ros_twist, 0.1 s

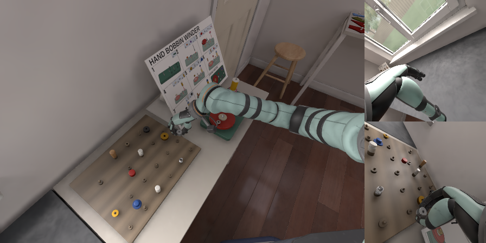R 366 -508 57, 1 0 -100, 99 -16 1, 14, tips 14 27 103, 20 54 105, 5 55 105. L 537 159 319, 0 0 -100, -100 0 0, 81, tips 13 10 103, 18 -89 104, 3 -90 105. Base. Camera 402 -136 612, -7 -60 -79, -100 8 3

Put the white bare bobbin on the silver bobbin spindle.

right_twist: {linear: {x: -0.190, y: -0.106, z: 0.031}, angular: {x: 0.00, y: -0.02, z: -0.30}}
right_gripper: {position: 0.000}
right_thumb: {thumb_x: 0.000, thumb_y: 0.000, thumb_z: 0.000}
right_index: {index_x: 0.000, index_y: 0.000, index_z: 0.000}
right_middle: {middle_x: 0.000, middle_y: 0.000, middle_z: 0.000}
left_twist: {linear: {x: 0.000, y: 0.000, z: 0.000}, angular: {x: 0.00, y: 0.00, z: 0.00}}
left_gripper: {position: 0.081}
left_thumb: {thumb_x: 0.000, thumb_y: 0.000, thumb_z: 0.000}
left_index: {index_x: 0.000, index_y: 0.000, index_z: 0.000}
left_middle: {middle_x: 0.000, middle_y: 0.000, middle_z: 0.000}
cmd_vel: {linear: {x: 0.000, y: 0.000}, angular: {z: 0.00}}
